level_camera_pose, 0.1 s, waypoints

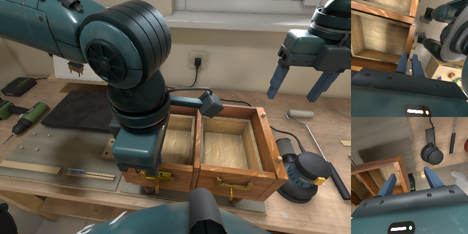R 253 215 285, 0 100 0, 99 0 -13, 74. L -39 267 149, 1 100 0, -14 0 -99, 14. Base. Head 8 45. Camera 540, 0 71 71, 100 0 0
R563554321500600500599500487074 L490567287501600500486500401014 B500500500 E500500

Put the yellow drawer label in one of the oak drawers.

L490567288501600499486499401022 E501500
